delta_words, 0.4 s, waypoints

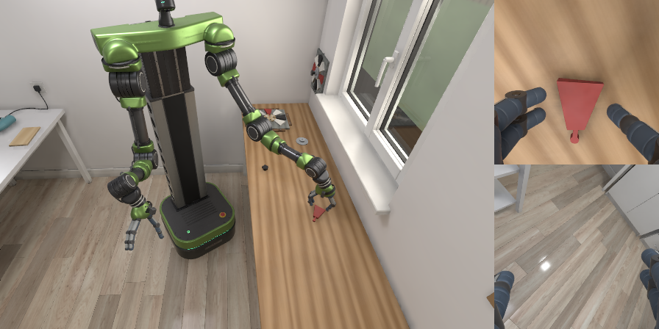R -382 937 578, 15 71 -69, -53 -53 -66, 126, tips 0 -75 146, 12 74 147, -12 74 147. L 375 1045 850, -2 100 2, 86 2 -50, 62, tips 0 40 145, 12 -39 147, -12 -39 146. Base. Camera 1092, 1 67 74, 100 -1 0

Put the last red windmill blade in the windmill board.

R right 0t500500500i500500500m500500500 L right 1 down 25 near 3 close 2t500498500i500502500m500502500 B500500500
